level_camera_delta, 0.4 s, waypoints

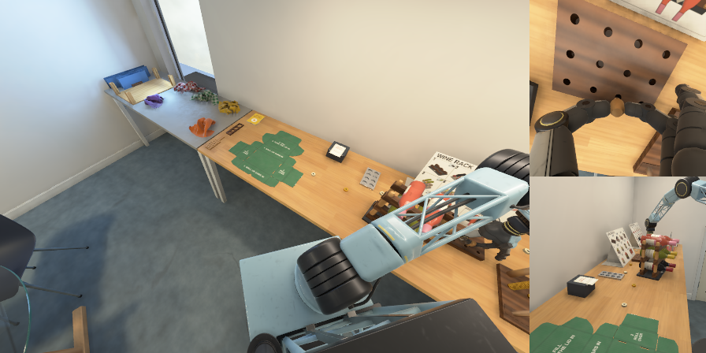R 995 868 278, 1 100 0, 93 -1 -36, 17, tips 0 -22 157, 30 102 173, 0 18 160, -30 101 174. Base. Camera 922, 0 78 62, 100 0 0

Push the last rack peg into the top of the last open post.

R476413507500479501485t500508497i500495503m500485493r500493503 B500500500
